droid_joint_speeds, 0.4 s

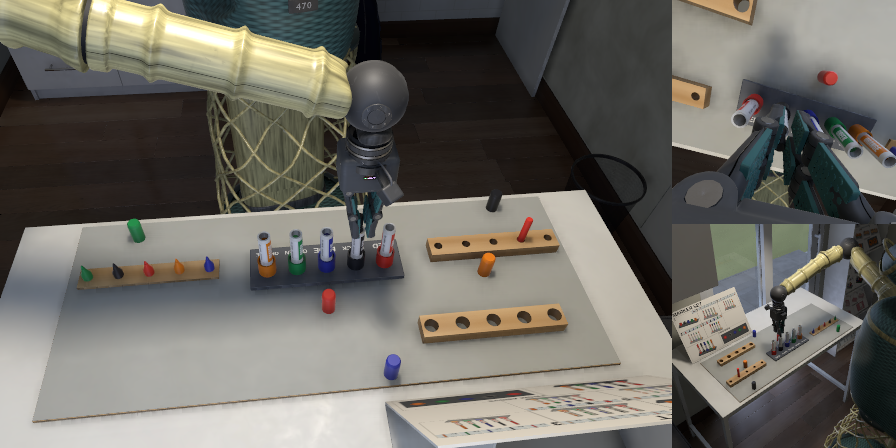R joints 108 33 68 112 100 74 -94, 666 -42 155, 0 0 -100, -20 -98 0, 11. Torso joints 660. Camera 1171 -267 781, -61 22 -76, 32 95 2

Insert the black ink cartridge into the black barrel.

[-0.05, -0.01, -0.04, 0.00, -0.06, -0.05, 0.01, 1.00, 0.000]
